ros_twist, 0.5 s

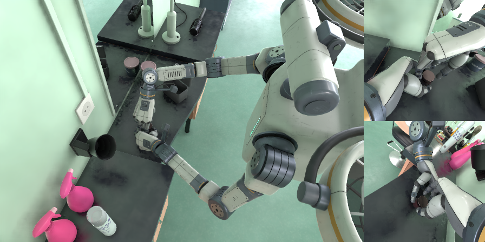R 478 -48 47, 1 -1 -100, -7 100 -1, 26, tips 15 18 125, 15 75 125, 6 43 74, -10 40 66, -21 39 59. L 482 -44 19, 17 -79 -59, -98 -21 0, 30, tips 15 -24 124, 23 -69 125, 7 -69 125, -10 -43 56, -22 -42 51. Camera 228 479 973, 11 -54 -84, -96 -28 5

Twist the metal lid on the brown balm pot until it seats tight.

right_twist: {linear: {x: 0.000, y: 0.000, z: 0.000}, angular: {x: 0.00, y: 0.00, z: 0.00}}
right_gripper: {position: 0.004}
right_thumb: {thumb_x: 0.000, thumb_y: 0.025, thumb_z: -0.004}
right_index: {index_x: 0.000, index_y: -0.022, index_z: -0.003}
right_middle: {middle_x: 0.000, middle_y: 0.000, middle_z: -0.004}
right_ring: {ring_x: 0.000, ring_y: 0.002, ring_z: -0.004}
right_little: {little_x: -0.001, little_y: 0.002, little_z: -0.004}
left_twist: {linear: {x: 0.000, y: 0.000, z: 0.000}, angular: {x: 0.00, y: 0.00, z: 0.00}}
left_gripper: {position: 0.014}
left_thumb: {thumb_x: 0.000, thumb_y: 0.000, thumb_z: 0.000}
left_index: {index_x: 0.000, index_y: 0.000, index_z: 0.000}
left_middle: {middle_x: 0.000, middle_y: 0.000, middle_z: 0.000}
left_ring: {ring_x: 0.000, ring_y: 0.000, ring_z: 0.000}
left_little: {little_x: 0.000, little_y: 0.000, little_z: 0.000}
